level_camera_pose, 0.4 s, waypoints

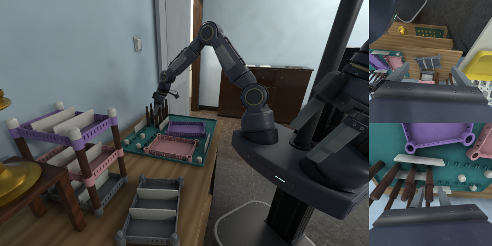R -174 396 982, -37 93 3, -8 0 -100, 36. L 236 169 291, -39 91 12, -29 0 -96, 110. Base. Camera 1273, 0 43 90, 100 0 0
R456599495463593503492500400036 L559542323461591512471500404110 B500500500

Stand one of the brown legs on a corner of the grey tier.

R456599495463593503492500400000
